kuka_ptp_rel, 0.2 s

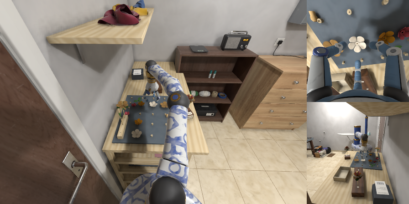R joints -123 -67 -108 49 -62 94 -18, 564 -341 933, -3 -2 -100, 99 11 -3, 63, tips 0 -39 147, 34 20 146, -34 20 147. Torso joints 470. Base. Camera 6 98 1504, 60 -48 -65, -62 -78 0

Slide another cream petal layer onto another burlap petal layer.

PTP_REL {A1 0.33, A2 -0.37, A3 -0.07, A4 0.23, A5 -0.04, A6 -0.43, A7 0.09}
GRIP(63.1)
